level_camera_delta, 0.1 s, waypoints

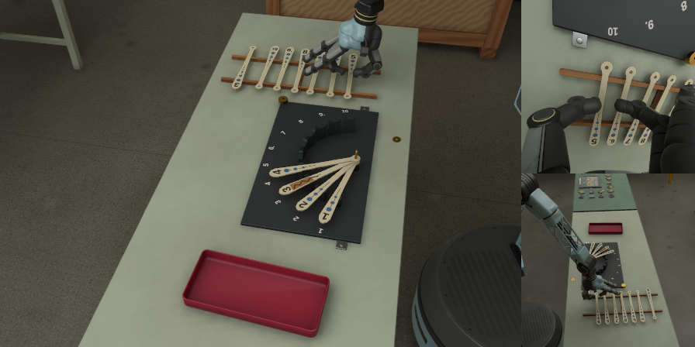R 216 962 1337, -17 99 1, -98 -17 7, 20, tips 0 -23 158, 30 120 161, 0 20 160, -30 123 159. Camera 1008, -2 71 70, 100 4 0

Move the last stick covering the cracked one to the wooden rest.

R490477456500466499499t500500500i500505496m500500500r500501499
